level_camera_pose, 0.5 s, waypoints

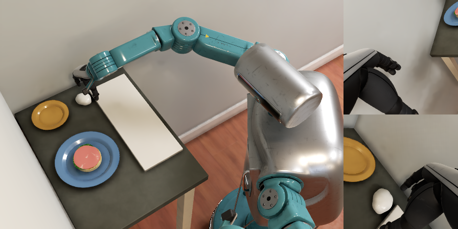R -292 1082 885, -1 100 1, -74 -1 67, 52, tips 15 1 124, 15 92 125, 7 43 74. L 3 888 235, 0 100 0, 100 0 -9, 96, tips 15 12 123, 21 -106 124, 4 -106 125. Base. Camera 1156, 0 81 59, 100 0 0
R427771471499600501426499567052t500500500i500500500m500500500 L501722309500600500600500491096t500500500i500500500m500500500 B500500500

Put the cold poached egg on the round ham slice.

R421782474500600501427499568051i500501500
